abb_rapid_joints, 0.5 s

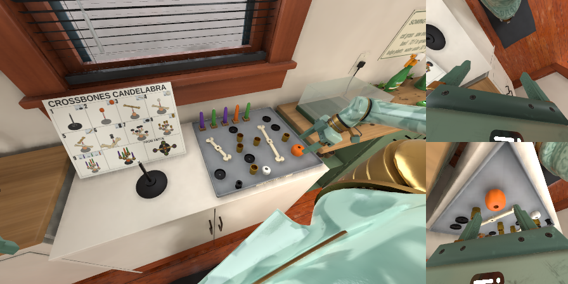R joints 102 116 -117 91 -79 65 -98, 272 -604 73, 36 30 -89, -65 76 -1, 70. L joints 101 62 -75 136 147 -126 146, 352 240 263, 0 0 -100, -45 89 0, 110. Torso joints 280. Base. Head -37 48. Camera 153 -47 553, 54 -40 -74, -60 -80 0
T_ROB_R: MoveAbsJ [102.3,115.6,-117.2,91.3,-79.3,65.2,-97.8], vmax, fine, tool0;
T_ROB_R: g_MoveTo 70.0;
T_ROB_L: MoveAbsJ [101.4,62.3,-74.9,136.0,146.8,-125.7,146.0], vmax, fine, tool0;
T_ROB_L: g_MoveTo 110.0;
Set_torso [279.7];
Set_base [0.0,0.0,0.0];
Set_head [-36.6,47.7];

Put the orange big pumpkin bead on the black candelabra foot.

T_ROB_R: MoveAbsJ [103.5,114.1,-120.7,90.1,-77.7,62.5,-97.9], vmax, fine, tool0;
Set_head [-36.5,47.8];
